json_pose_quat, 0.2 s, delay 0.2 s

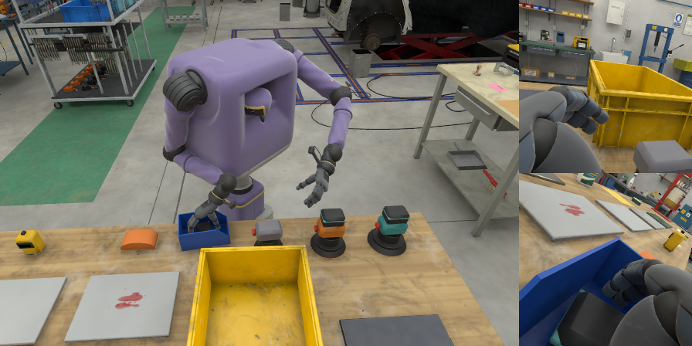R 180 -358 919, 10 -17 -98, -44 -89 11, 83, tips 17 -11 104, 26 92 107, 7 92 107. L 432 -92 1064, -37 -70 -62, -81 56 -15, 83, tips 17 11 104, 26 -92 107, 7 -92 107. Camera 908 -836 1828, -54 58 -61, 74 67 -1
{"right": {"position": [0.180, -0.358, 0.919], "rotation": [0.073, 0.971, -0.220, 0.068], "gripper": 0.083, "thumb": [0.017, -0.011, 0.104], "index": [0.026, 0.092, 0.107], "middle": [0.007, 0.092, 0.107]}, "left": {"position": [0.432, -0.092, 1.064], "rotation": [0.350, 0.388, -0.811, 0.262], "gripper": 0.083, "thumb": [0.017, 0.011, 0.104], "index": [0.026, -0.092, 0.107], "middle": [0.007, -0.092, 0.107]}}

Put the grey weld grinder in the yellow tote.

{"right": {"position": [0.186, -0.355, 0.982], "rotation": [0.074, 0.974, -0.202, 0.072], "thumb": [0.017, -0.012, 0.104]}, "left": {"thumb": [0.017, 0.012, 0.104], "index": [0.026, -0.093, 0.107]}}
